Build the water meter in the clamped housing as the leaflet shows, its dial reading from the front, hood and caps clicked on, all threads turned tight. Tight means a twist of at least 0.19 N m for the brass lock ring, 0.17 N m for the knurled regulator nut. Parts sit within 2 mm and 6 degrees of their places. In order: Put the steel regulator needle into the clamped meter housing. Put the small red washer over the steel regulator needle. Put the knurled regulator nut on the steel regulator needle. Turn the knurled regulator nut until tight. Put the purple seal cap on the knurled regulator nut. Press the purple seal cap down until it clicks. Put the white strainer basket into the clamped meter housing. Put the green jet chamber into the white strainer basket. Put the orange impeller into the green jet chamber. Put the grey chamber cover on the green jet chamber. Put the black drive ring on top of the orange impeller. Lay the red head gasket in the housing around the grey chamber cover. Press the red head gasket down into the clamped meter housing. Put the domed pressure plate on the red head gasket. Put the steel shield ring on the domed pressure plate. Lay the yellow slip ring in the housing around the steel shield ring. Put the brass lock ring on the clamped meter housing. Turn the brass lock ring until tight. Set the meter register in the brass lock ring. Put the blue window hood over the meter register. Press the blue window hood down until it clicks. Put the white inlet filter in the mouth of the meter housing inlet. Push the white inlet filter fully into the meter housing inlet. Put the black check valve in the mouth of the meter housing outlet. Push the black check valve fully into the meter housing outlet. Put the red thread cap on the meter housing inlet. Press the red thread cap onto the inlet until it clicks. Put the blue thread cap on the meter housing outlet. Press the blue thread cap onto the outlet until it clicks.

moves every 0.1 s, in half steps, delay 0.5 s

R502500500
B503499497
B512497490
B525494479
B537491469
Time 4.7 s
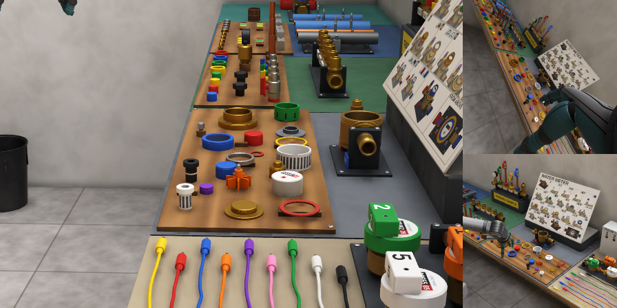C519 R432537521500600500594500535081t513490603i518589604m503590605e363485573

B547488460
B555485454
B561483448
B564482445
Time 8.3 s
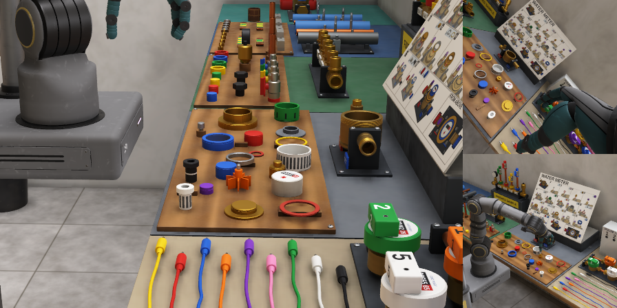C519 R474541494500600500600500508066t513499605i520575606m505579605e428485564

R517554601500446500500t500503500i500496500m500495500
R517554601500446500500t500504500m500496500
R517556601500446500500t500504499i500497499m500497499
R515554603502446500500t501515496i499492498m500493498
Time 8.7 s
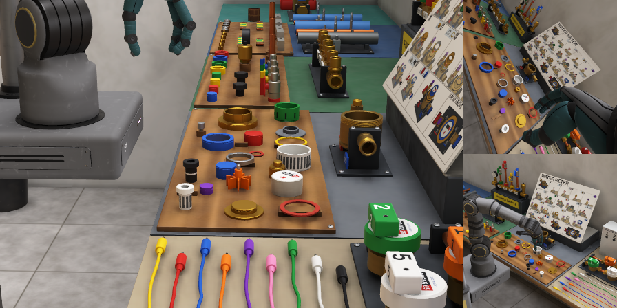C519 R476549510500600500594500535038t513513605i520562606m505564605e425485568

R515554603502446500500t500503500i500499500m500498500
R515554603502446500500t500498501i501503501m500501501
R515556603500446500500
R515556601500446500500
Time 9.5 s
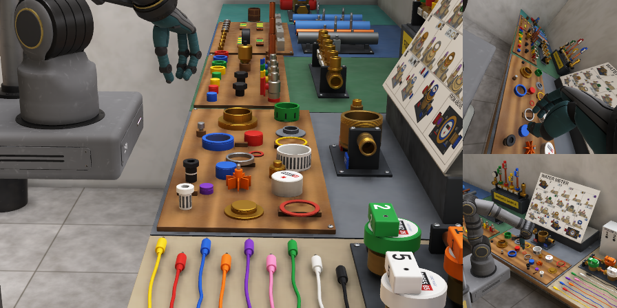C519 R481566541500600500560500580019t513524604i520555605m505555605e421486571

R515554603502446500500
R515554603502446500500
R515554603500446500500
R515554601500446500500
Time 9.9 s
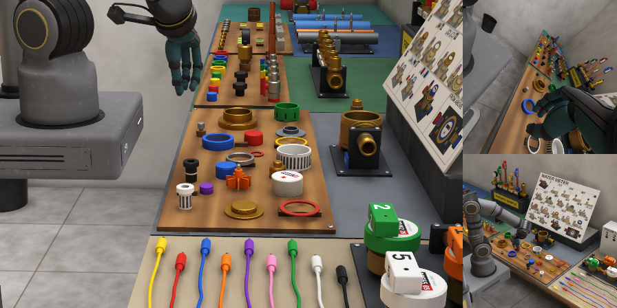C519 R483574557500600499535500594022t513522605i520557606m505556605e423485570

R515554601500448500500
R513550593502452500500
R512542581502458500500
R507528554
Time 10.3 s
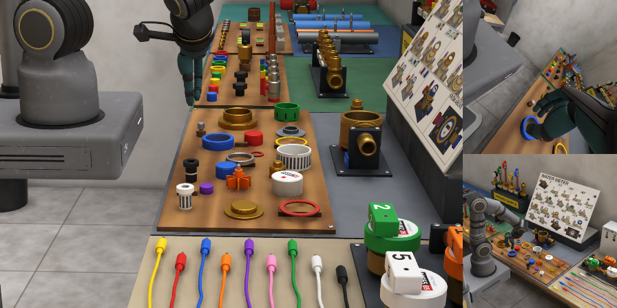C519 R485583573500600500506500600022t513522605i520557606m505556605e430485568

R504516530502484498500
hold
hold
R500500500500500500500
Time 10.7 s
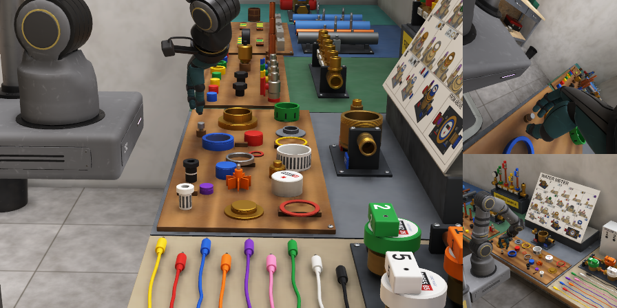C519 R487591588500600499479500598022t513522605i520557606m505556605e442486567

hold
hold
hold
hold
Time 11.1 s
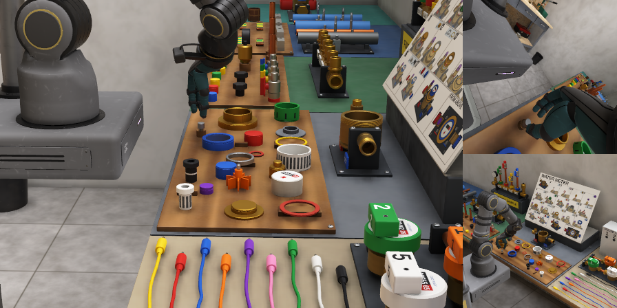C519 R488594593500600500470500595022t513522605i520557606m505556605e448488567

hold
R502498496
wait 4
R502512498
R502524498500498500500
R502534500
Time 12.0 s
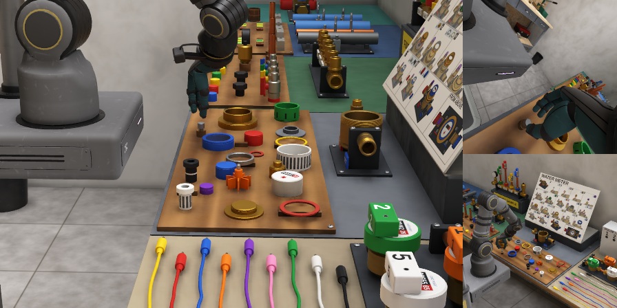C519 R488594593500600500470500595022t513522605i520557606m505556605e448488567

R502536500t500503500i500496500m500497500
R502528500t500505500i500494500m500495500
R500518500t500505500i500494500m500495500
Rt500505500i500494500m500494500
Rt500505500i500494500m500494500
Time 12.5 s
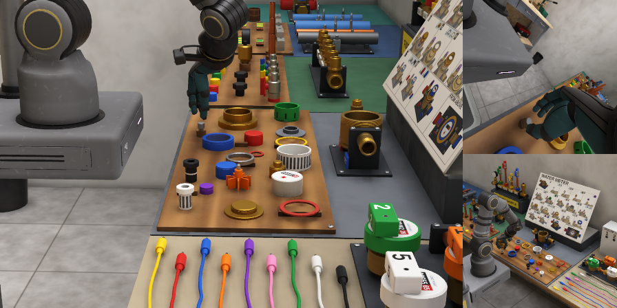C519 R488595593500600500470500595022t513522605i520557606m505556605e449488567

R500500498t500505500i500493500m500494500
Rt500501499i500496499m500499499
Rt500505498i499497498m500497498
Rt501510497i498496498m499495497
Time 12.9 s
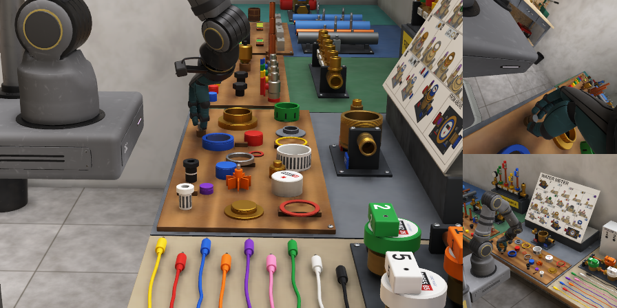C519 R488600593500600500469500595014t513526605i520552606m505552606e453490567

R504496498t501509497i499497498m500496498
R510480497500504500500
R524462495500508500500t501507498m500496498
R559452489500520500500
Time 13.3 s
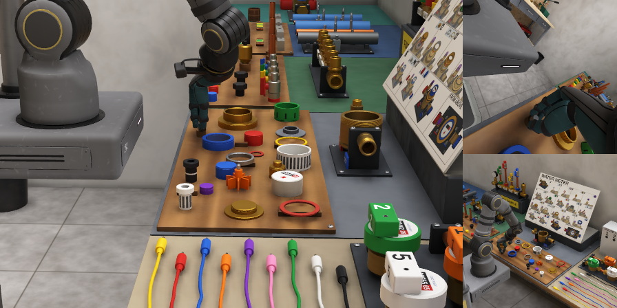C519 R488600593500600500469500595007t513528605i521547606m506548606e454490567

R595452481500534500500
R623454476500544500500
R636456473500548500500
R642454471500550500500t500508498i498496499m500495498
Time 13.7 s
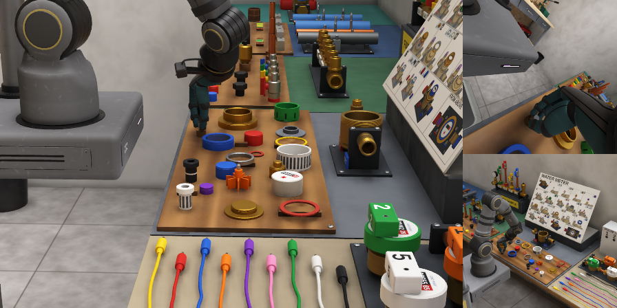C519 R489600593500600500469500595006t513530604i521547605m506549605e453490567

R642456471500550500500t500509497i498495499
R644456471500550500500t500510496m499494497
R642456473500550498500
R642456473500550498500
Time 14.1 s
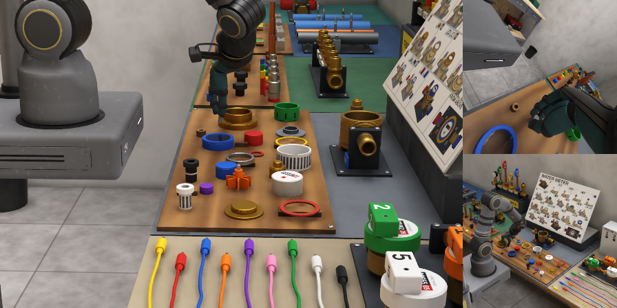C519 R500593591500600500483500599006t513529604i521547605m506548605e453490566

R638458473500550498500
R625462474500552498500
R609470479500550498500
R595484483500542498500
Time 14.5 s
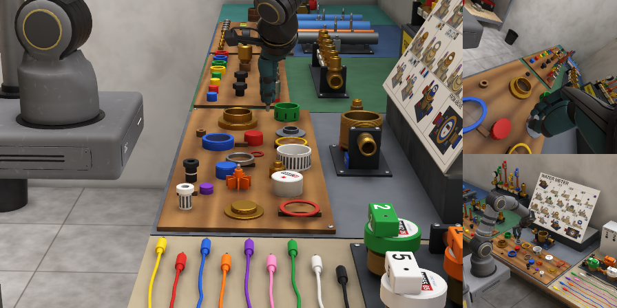C519 R521586587499600500509500600006t513530604i520547606m506548605e460493565

R581494486500532498500
R559500489
hold
R514500497t500506499i499496499m500496499
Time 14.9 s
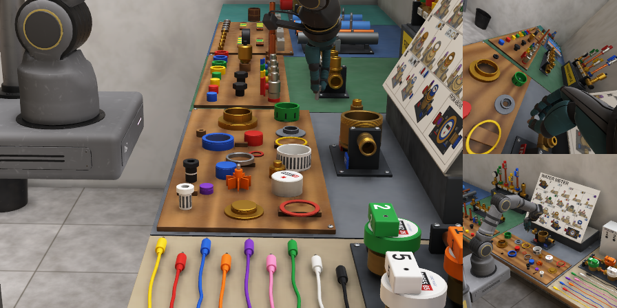C519 R542579583499600500535500594005t513530604i520547606m505548605e467497564

hold
Ri499496498
hold
hold
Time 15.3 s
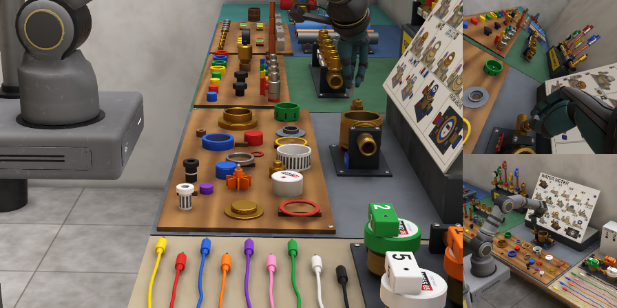C519 R556578581500600500552500585005t513530604i520547606m505548605e473502564

R500502500
R500506500498500500500
R500510500
R500514500496500498500
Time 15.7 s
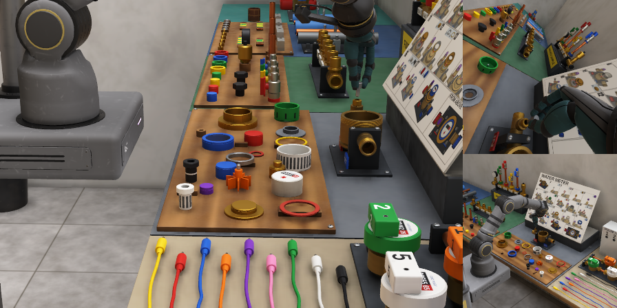C519 R557578580500600500553500585006t513529604i520547606m505548606e473503564

R500516500
R500516500
R500516500
R500516500t499507497i500497499
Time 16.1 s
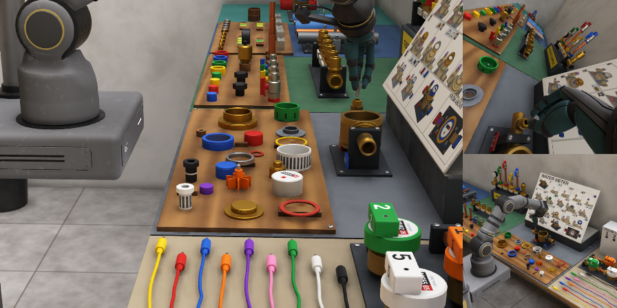C519 R558578580500600500553500585006t513529605i520547605m505548606e474503564

R500514500t499505499i500498500m500498499
R498510500t500501500i500499500m500499500
R500506498t501499500i499501500m500501500
R500504498t501499500i499502500m500501500
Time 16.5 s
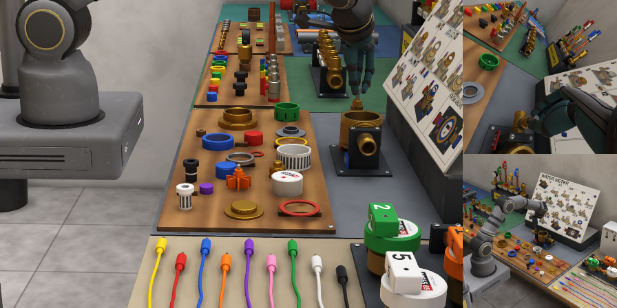C519 R558580581501600498553501585006t513529605i520547605m505548606e474503565

Rt500498500i500503500m500502500
Rt500497500i500503500m500503500
Rt500495500i500506500m500505500
Rt500497500
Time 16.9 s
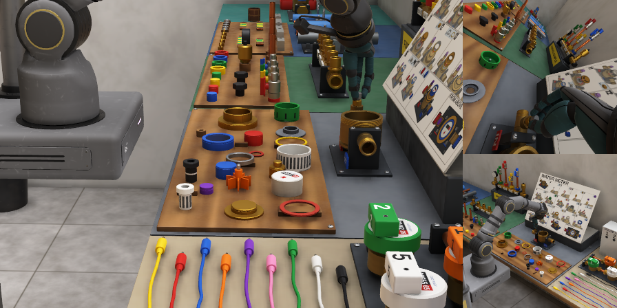C519 R558583581501600498553501585007t512529605i520547606m505549606e474504565

Rt500499500
hold
hold
Rm501500499
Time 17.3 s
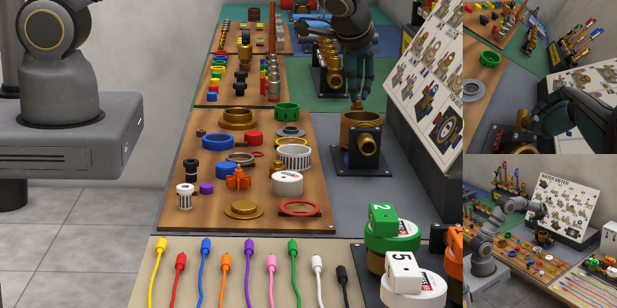C519 R558583581501600498553501585012t513526605i520550606m505551606e475504564

hold
R498498500
hold
hold
R500500500
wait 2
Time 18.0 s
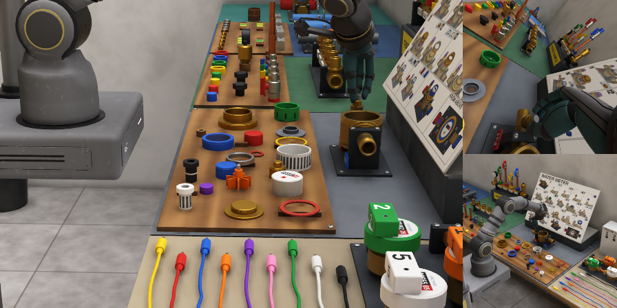C519 R558583581501600498553501585019t513524605i520555606m506555605e475504564

R500486500
R500472500
R500460500
R500458500
R500468498
hold
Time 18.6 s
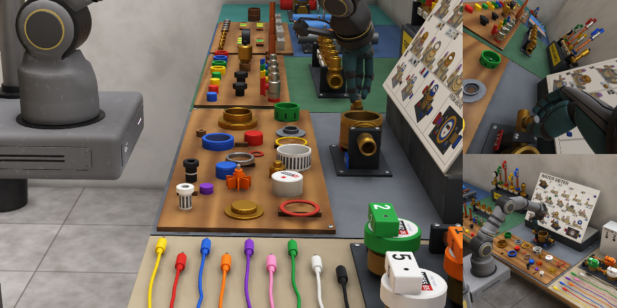C519 R557583581501600498553501585019t513524605i520555606m506555605e475504564

hold
hold
hold
hold
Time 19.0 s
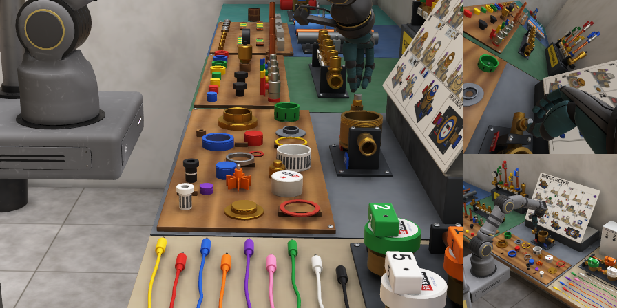C519 R557578581501600498553501585019t513524605i520555606m506555605e473502565

Rt500499500i500502500
Rt500492502i500510502m499494497
Rt500480501i497522501m498483480
Rt500472499i497528499m499482465
Rt500474497i495523497m500490468
Rm501498481
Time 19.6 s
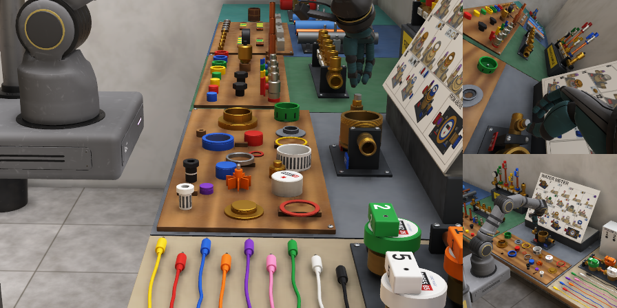C519 R557576581501600498553501585019t513524605i520555606m506555605e473502565

Ri496505498m501500492
Rm500500496
Rm500501497
hold
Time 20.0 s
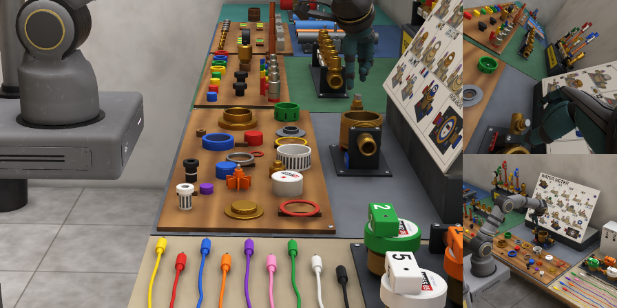C519 R557576581501600498553501585045t513501606i517581607m504536577e473502565

R488504495500504500500t500508500i500494501
R470516491502510500500t500511497i500489498
R445532481502518500500t500513492i500489494
R421548474502526500500t500513487i500489487
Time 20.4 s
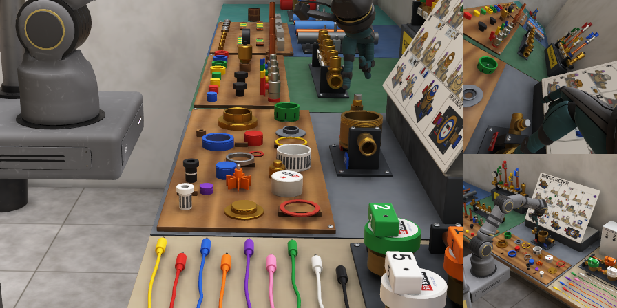C519 R557576581501600498553501585060t513490603i513589604m505536564e473502565

R404556467502532502500t500511490i500489489
R394562465502536502500t501511494i501490494
R390564462502538502500t500502500i500500499
R388566462502538502500t500504499i500495499m500500498
R386566462500538502500t500503499i500496499m500500499
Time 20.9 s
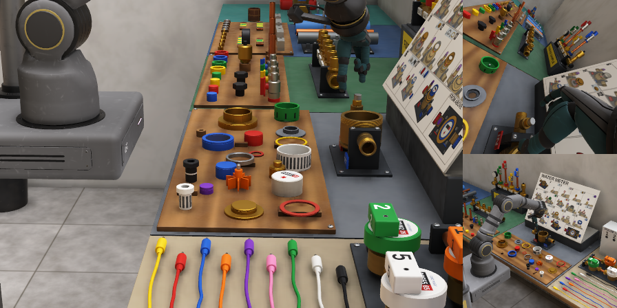C519 R554578580501600499557500582043t513501601i513577602m505537563e470500565

R386566464500538502500t500502499i500497499
R394562467500536502500t500500499i500498500m500500501
R405554469500532502500t500498500
R429542476498524502500t500501499i500496499m500500499
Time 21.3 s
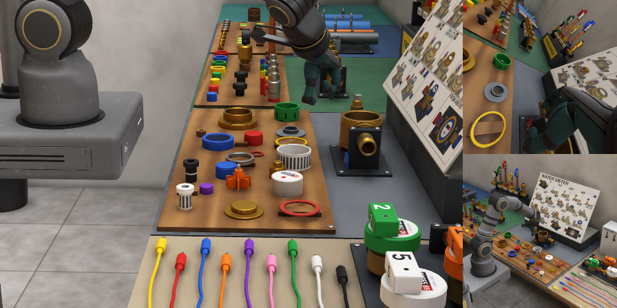C519 R539587575501600500570499571026t513514591i513566592m505537563e461494563

R457524486t500502500i500499500m500499500
Ri500498500
Ri500501500m500500501
Ri500501500
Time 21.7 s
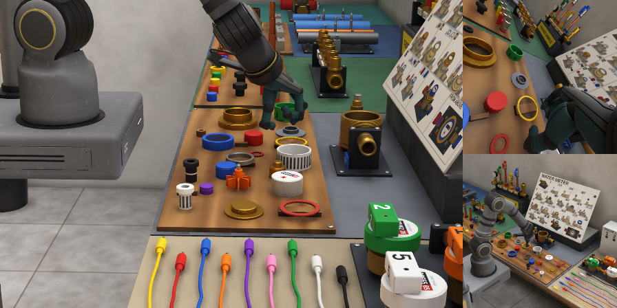C519 R522597569501600501583499555022t513515591i514563591m505537562e453490562

hold
hold
hold
hold
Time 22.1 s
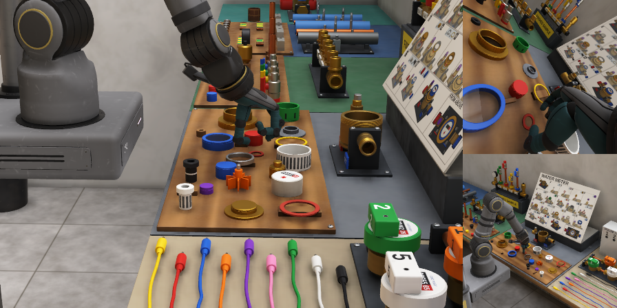C519 R513602566500600500588500547020t513516590i514560591m505536562e451489561

hold
R502500500
hold
hold
R502500500
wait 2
R502510500502500500500
R500520500
R500530498
R500530498t501503500i500498500
R500524498t501505500i500495500
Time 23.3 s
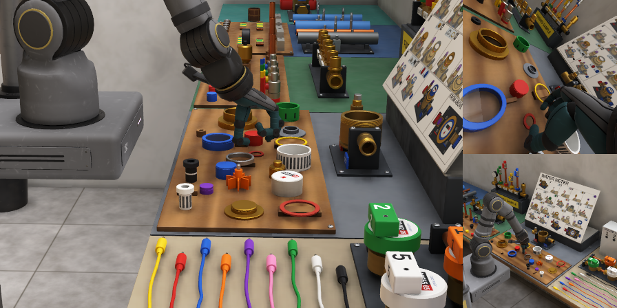C519 R513602566500600500589500547020t513517590i514561591m505537563e451489561

R502516500
Ri501495500
Rt500502500i500495500
R500502500t500499500i500500501
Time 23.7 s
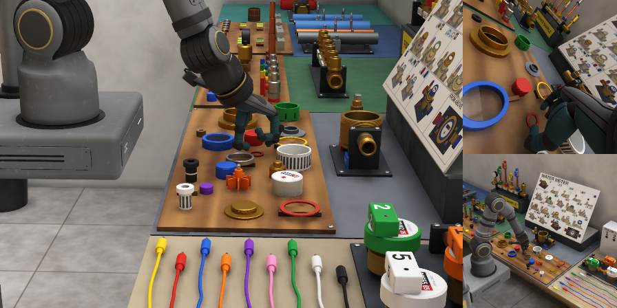C519 R513605566500600500589500547019t513517590i514561591m505537563e453490560

Rt500500499i500499499m500500499
Rt500502499i500498499m500500497
hold
R500496500t500503500i500496500m500500497
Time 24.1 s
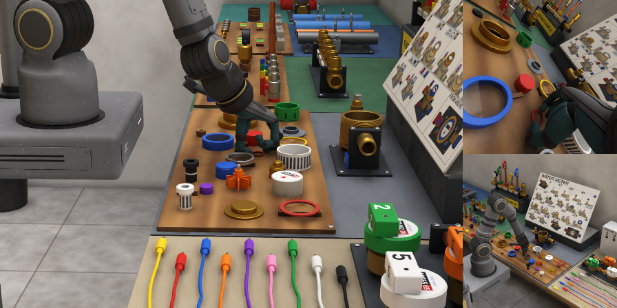C519 R514608566500600500589500546013t514521590i514556591m505537563e456492559

R504476500m500500497
R514448503
R540422510t501504498i501495498m500500497
R569408519
R597412529
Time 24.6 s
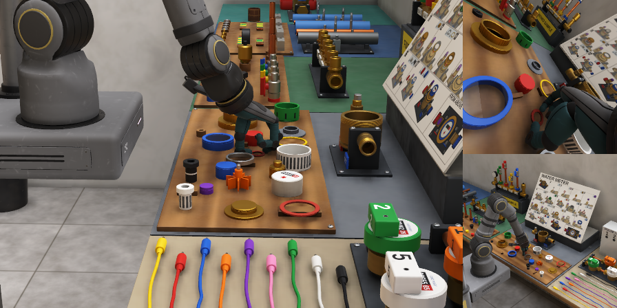C519 R514608567500600500589500546013t514522590i514556591m505537560e456492559

R616420534m500501498
R626430536
R632436539
R634442541
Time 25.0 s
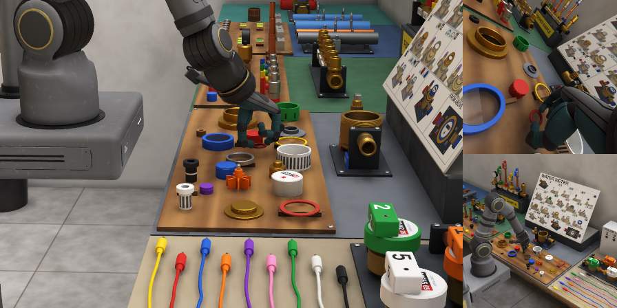C519 R515602567500600500588500547012t514522591i514555592m505537557e452490561

R632450541
R616476536
R593500529
R559512517
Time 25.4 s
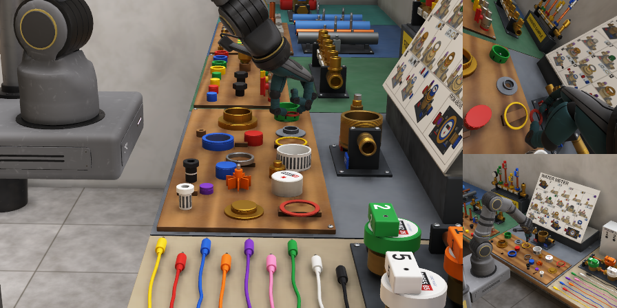C519 R531589572500600500588500547012t515522591i515556592m505538554e452490564

R532510508
hold
hold
hold
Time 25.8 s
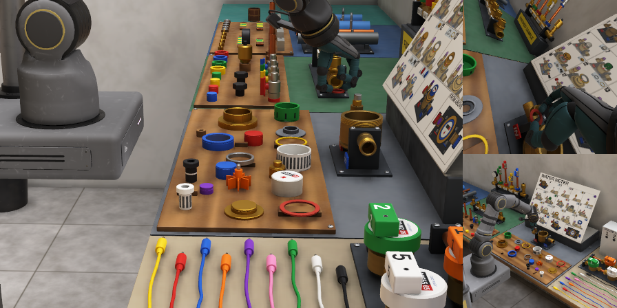C519 R551581578500600500588500547013t515522591i515556592m505538554e462494567

hold
hold
hold
hold
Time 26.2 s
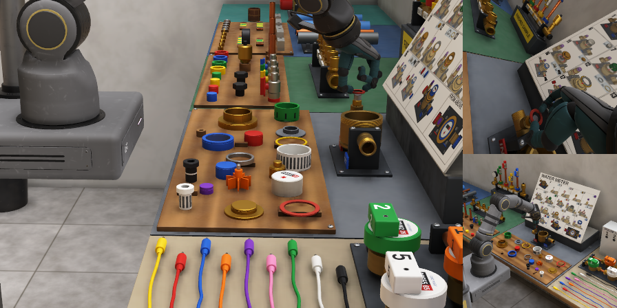C519 R558583581500600500588500547013t515522591i515556592m505538554e468498568

R500498498
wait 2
R500502496502500500500
R498506494506500500500
R498510494508500500500t499504499i501494498
R498512494
R500514496
R500516498
R500516500
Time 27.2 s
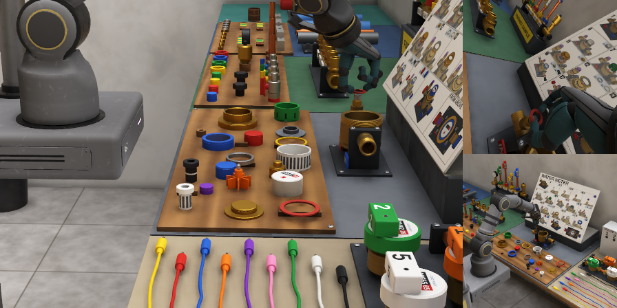C519 R558583580500600500589500546013t515522591i515556592m505538554e468498568

R500516500
R500516500t501504499i501495498
R500514498t500502499i500498499
R500510498t500499500i500501500
